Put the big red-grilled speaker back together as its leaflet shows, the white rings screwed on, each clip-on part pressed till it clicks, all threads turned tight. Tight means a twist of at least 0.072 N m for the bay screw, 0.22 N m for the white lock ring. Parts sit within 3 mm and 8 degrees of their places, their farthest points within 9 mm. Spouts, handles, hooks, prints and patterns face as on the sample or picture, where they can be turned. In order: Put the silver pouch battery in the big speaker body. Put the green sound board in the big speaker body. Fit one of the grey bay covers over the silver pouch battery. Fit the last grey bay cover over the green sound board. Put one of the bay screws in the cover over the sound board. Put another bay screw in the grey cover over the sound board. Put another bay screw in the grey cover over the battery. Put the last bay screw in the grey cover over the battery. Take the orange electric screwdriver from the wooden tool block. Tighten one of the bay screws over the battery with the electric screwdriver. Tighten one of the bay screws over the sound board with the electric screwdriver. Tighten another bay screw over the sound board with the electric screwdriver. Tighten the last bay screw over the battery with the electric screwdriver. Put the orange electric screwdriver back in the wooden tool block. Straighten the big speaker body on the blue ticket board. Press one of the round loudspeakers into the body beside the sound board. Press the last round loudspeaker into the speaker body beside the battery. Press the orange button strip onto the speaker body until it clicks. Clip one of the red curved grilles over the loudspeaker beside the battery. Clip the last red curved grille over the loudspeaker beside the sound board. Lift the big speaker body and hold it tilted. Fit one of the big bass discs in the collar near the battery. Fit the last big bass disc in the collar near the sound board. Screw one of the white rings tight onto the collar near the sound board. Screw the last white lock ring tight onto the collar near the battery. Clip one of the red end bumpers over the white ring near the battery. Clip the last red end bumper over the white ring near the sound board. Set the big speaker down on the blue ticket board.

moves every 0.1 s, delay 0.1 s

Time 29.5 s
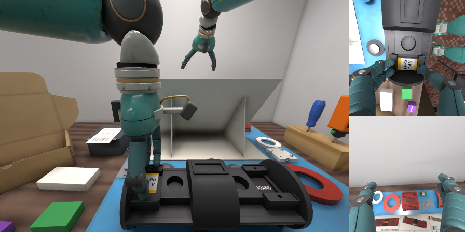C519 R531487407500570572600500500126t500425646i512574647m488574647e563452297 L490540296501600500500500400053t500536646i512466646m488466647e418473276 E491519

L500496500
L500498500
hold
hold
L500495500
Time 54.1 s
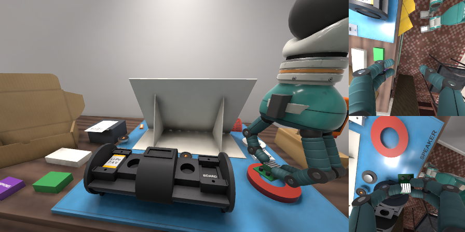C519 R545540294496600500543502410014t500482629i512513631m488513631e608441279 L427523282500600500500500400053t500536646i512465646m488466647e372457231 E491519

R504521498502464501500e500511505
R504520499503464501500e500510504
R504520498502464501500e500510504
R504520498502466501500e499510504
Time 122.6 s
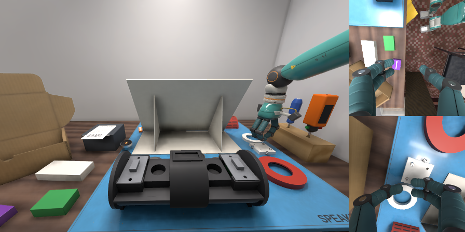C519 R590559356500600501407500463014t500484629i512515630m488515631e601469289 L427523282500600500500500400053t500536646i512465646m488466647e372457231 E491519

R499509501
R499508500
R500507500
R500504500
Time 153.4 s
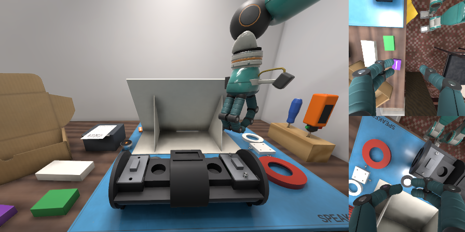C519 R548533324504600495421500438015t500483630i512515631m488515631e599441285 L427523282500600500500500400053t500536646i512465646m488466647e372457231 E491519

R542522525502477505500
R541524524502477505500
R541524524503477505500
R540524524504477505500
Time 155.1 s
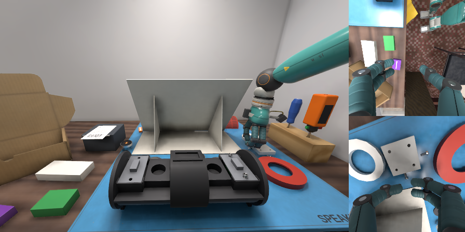C519 R573560352492600502479500402015t500483630i512515631m488515631e601467289 L427523282500600500500500400053t500536646i512465646m488466647e372457231 E491519

R501509499499501500500
R500508500
R500508500
R500507500
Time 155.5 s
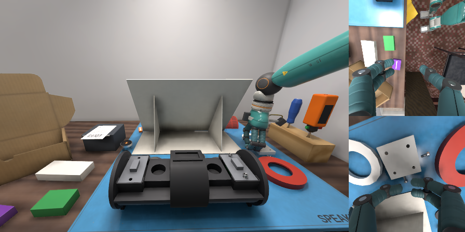C519 R573564351492600501478499402015t500483630i512515631m488515631e601470290 L427523282500600500500500400053t500536646i512465646m488466647e372457231 E491519

R500504500
hold
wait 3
R500501500
hold
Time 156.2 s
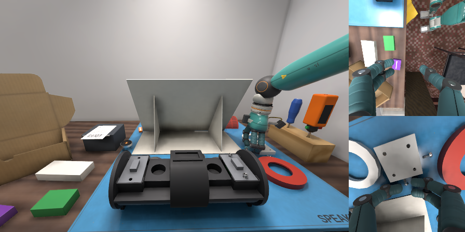C519 R573565352492600501478500402015t500483630i512515631m488515631e600470290 L427523282500600500500500400053t500536646i512465646m488466647e372457231 E491519

R499501500
hold
hold
hold
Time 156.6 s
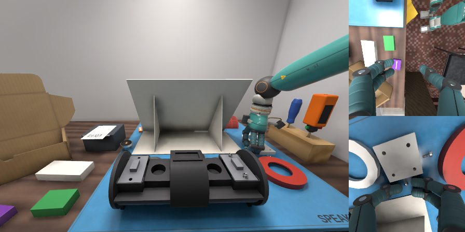C519 R573566352492600501478500402015t500483630i512515631m488515631e600471290 L427523282500600500500500400053t500536646i512465646m488466647e372457231 E491519

hold
hold
R500501500
hold
R500501500
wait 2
Rt500505500i500495500m500495500
hold
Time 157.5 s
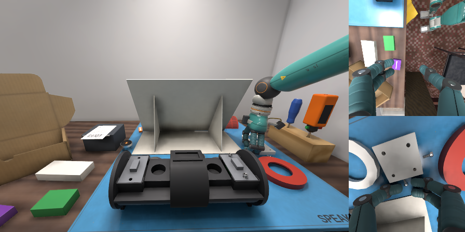C519 R573566352492600501478500402014t500483630i512515631m488515631e600471290 L427523282500600500500500400053t500536646i512465646m488466647e372457231 E491519

Rt500505500i500495500m500494500
Rt500504500i500495500m500494500
Rt500503500i500495500m500494500
Rt500504500i500495500
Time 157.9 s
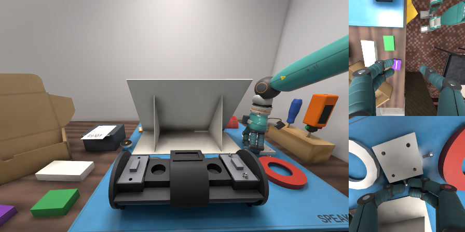C519 R573566352492600501478500402003t500489630i512510631m488509631e600471290 L427523282500600500500500400053t500536646i512465646m488466647e372457231 E491519

Rt500500499i500499499m500499499
Rt500500498i500499498
hold
R500501500t500503499i500497499m500498499
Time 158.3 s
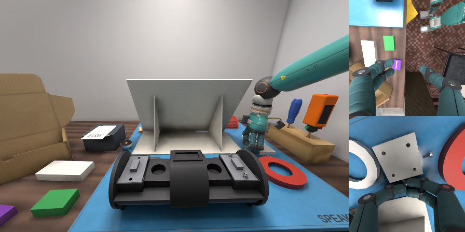C519 R573566352492600501478500402000t500489629i512508631m488506630e600471290 L427523282500600500500500400053t500536646i512465646m488466647e372457231 E491519

hold
hold
hold
R500498500
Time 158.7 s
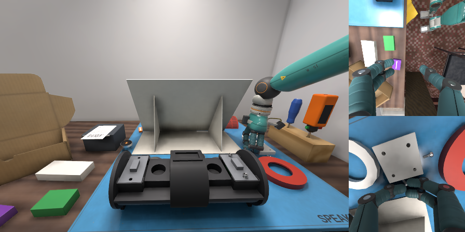C519 R573566352492600501478500402000t500490630i512508631m488504630e600471290 L427523282500600500500500400053t500536646i512465646m488466647e372457231 E491519

R500496500
R500493500
R500493500
R500493500
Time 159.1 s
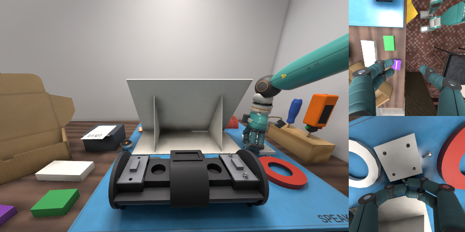C519 R573564351492600501478500402000t500490630i512508631m488504630e601469289 L427523282500600500500500400053t500536646i512465646m488466647e372457231 E491519

R500494500
hold
hold
hold
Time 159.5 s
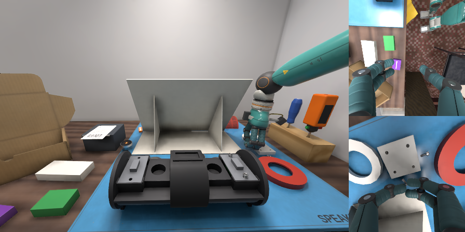C519 R573562351492600501478500402000t500490630i512508631m488504630e601468289 L427523282500600500500500400053t500536646i512465646m488466647e372457231 E491519

R504498500
R509496499
R512494498
R513494498
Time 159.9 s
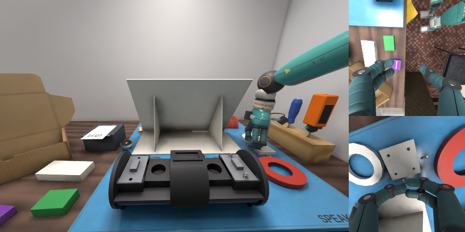C519 R576561351492600501478500402000t500490630i512508631m488504630e603467288 L427523282500600500500500400053t500536646i512465646m488466647e372457231 E491519

R513494498
R513494498500498500500
R511495498502489499500
R508497498504480498500
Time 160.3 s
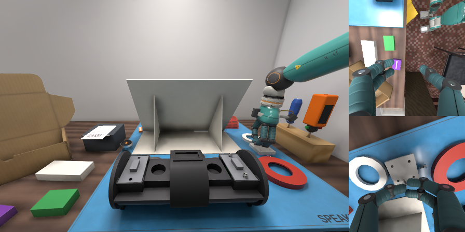C519 R582558350492600502482500402000t500490630i512508631m488504630e607466286 L427523282500600500500500400053t500536646i512465646m488466647e372457231 E491519

R505499499504473496500
R505500499505469495500
R503500499505468495500
R503500499504468495500
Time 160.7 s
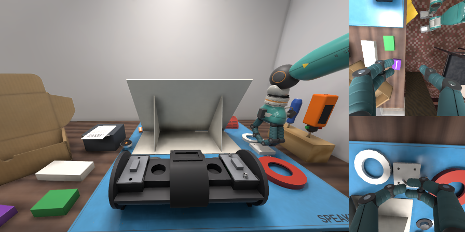C519 R584558350497600506524507403000t500490630i512508631m488504630e609465284 L427523282500600500500500400053t500536646i512465646m488466647e372457231 E491519

R503500499503467494500
R503500499503468493500e501495499
R502500500503468493500
R502500499502468493500
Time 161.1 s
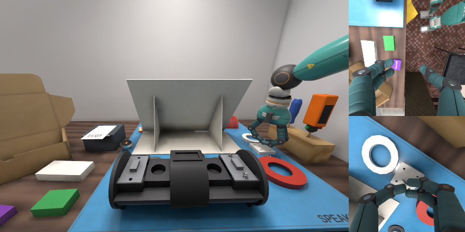C519 R585558350503599511568506427000t500490630i512508631m488504630e610463283 L427523282500600500500500400053t500536646i512465646m488466647e372457231 E491519

R503500499501468492500
R503500499501468492500
R503500499501468492500
R503500499501468491500
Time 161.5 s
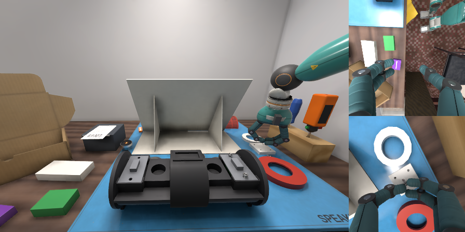C519 R586558349508598516595497468000t500490630i512508631m488504630e611463282 L427523282500600500500500400053t500536646i512465646m488466647e372457231 E491519

R503500500500468491500e499495500
R502501499499469491500
R502501499499469490500
R503501499498469489500
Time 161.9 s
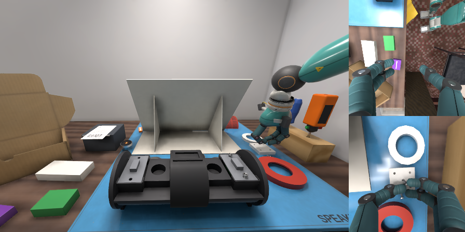C519 R588558349514597521597483515000t500490630i512508631m488504630e611461282 L427523282500600500500500400053t500536646i512465646m488466647e372457231 E491519

R503500500498469489500
R502500499498469489500
R502500499497469489500
R503500499496469488500
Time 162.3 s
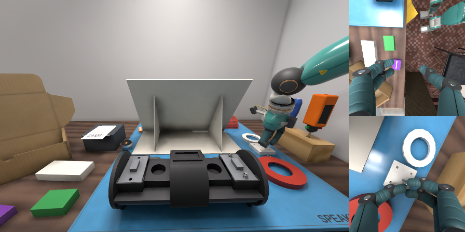C519 R589558349519595526575469558000t500490630i512508631m488504630e611460282 L427523282500600500500500400053t500536646i512465646m488466647e372457231 E491519

R503500499496470487500e496495502
R503500499496470487500
R502500500495470487500
R503501499495471487500
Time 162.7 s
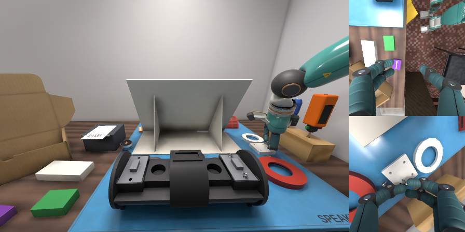C519 R590558348525592530533463587000t500490630i512508631m488504630e610459283 L427523282500600500500500400053t500536646i512465646m488466647e372457231 E491519

R503501499495471487500
R503500499494472486500
R502500500494474487500e494495504
R502502500495478489500
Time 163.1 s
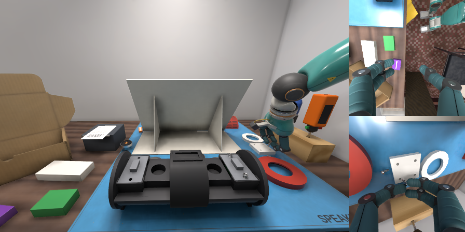C519 R592558348530589534486469594000t500490630i512508631m488504630e608457283 L427523282500600500500500400053t500536646i512465646m488466647e372458231 E491519

R501504499497487493500
R500504500499495497500
R501504500
hold
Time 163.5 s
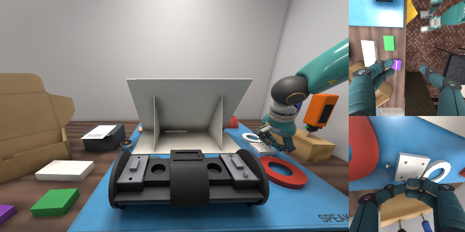C519 R592559348532588536467475591000t500490630i512508631m488504630e607457284 L427523282500600500500500400053t500536646i512465646m488466647e372457231 E491519

hold
hold
R500501499
R500502499
hold
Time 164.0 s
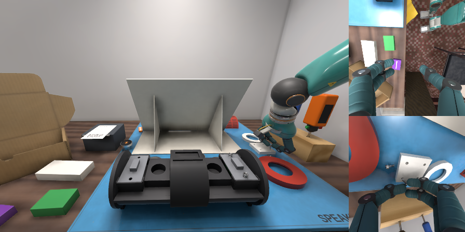C519 R592560348532588536467474591000t500490630i512508631m488504630e608457284 L427523282500600500500500400053t500536646i512465646m488466647e372457231 E491519

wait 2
R500501501
R501501501
R502502501
R502502501
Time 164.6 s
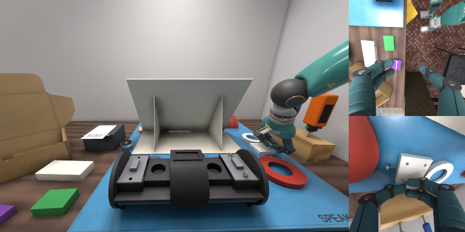C519 R592560348532588536467474591000t500490630i512508631m488504630e608458284 L427523282500600500500500400053t500536646i512465646m488466647e372457231 E491519

R502502501
R502501501
R501501501
hold
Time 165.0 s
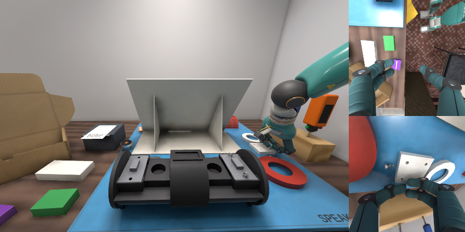C519 R593561349532588536467474591000t500490630i512508631m488504630e608458285 L427523282500600500500500400053t500536646i512465646m488466647e372457231 E491519

hold
hold
R500500499503500497500
R500500499506500495500
